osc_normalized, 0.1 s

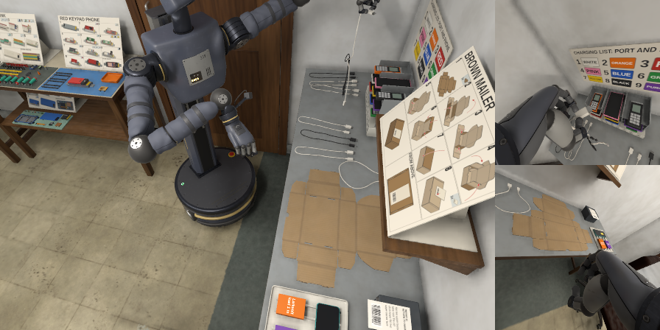R 504 -58 969, 0 0 -100, 100 0 0, 12, tips 17 28 106, 17 66 108, 6 44 74, -10 40 66, -22 39 60. L 450 591 1252, 24 -2 -97, -5 -100 0, 4, tips 20 -33 106, 19 -59 108, 6 -45 62, -10 -43 55, -22 -42 50. Base. Camera 1133 -464 1804, -54 34 -77, 60 80 -6

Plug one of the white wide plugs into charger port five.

[0.000, 0.000, 0.000, 0.000, 0.000, 0.000, 0.74, 0.000, 0.000, 0.000, 0.000, 0.000, 0.000, 0.000, 0.000, 0.000, 0.000, 0.000, 0.000, 0.000, 0.000, 0.000, 0.012, 0.019, -0.018, 0.001, 0.010, 0.000, 1.00, 0.000, 0.000, 0.000, 0.000, 0.000, 0.000, 0.000, 0.000, 0.000, 0.000, 0.000, 0.000, 0.000, 0.000, 0.000, 0.000, 0.000, 0.000]
